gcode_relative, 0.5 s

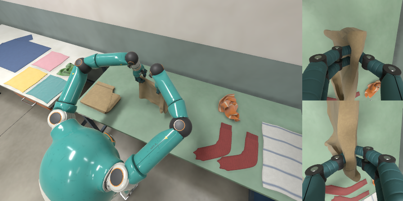R 602 -82 1101, 34 1 -94, 94 -1 34, 3, tips 0 -13 145, 12 7 146, -12 6 146. L 602 87 1097, 34 0 -94, 94 0 34, 4, tips 0 14 144, 12 -7 145, -12 -7 145. Base. Camera 86 -381 1786, 47 36 -81, 60 -80 -1

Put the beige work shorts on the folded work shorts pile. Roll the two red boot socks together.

T1 G91 G1 X0.0 Y0.0 Z0.0 A0.0 B0.0 C0.0 S0.0
T2 G91 G1 X0.0 Y0.0 Z0.0 A0.0 B0.0 C0.0 S0.0
M100 (base) -30.2 83.8 3.4
